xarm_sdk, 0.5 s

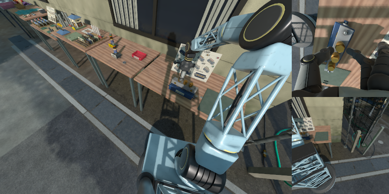R 740 56 996, -1 0 -100, 100 -9 -1, 37, tips 0 -32 176, 30 114 165, 0 28 178, -30 113 167. Base. Camera 10 220 1626, 56 13 -82, 23 -97 0
arm.set_servo_cartesian([740.4, 56.1, 996.0, -179.6, 0.1, 85.0])
arm.set_gripper_position(206)
arm.move_thumb(0.0, -31.8, 175.8)
arm.move_index(30.3, 114.1, 165.3)
arm.move_middle(0.0, 28.5, 177.8)
arm.move_ring(-30.3, 112.6, 167.0)
base.move(0.0, 0.0, 0.0)

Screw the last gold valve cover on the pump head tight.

arm.set_servo_cartesian([740.2, 56.4, 995.8, -180.2, -0.6, 141.2])
arm.set_gripper_position(192)
arm.move_thumb(0.0, -29.9, 175.8)
arm.move_index(30.3, 124.2, 157.2)
arm.move_middle(0.0, 28.2, 178.0)
arm.move_ring(-30.3, 124.8, 156.8)
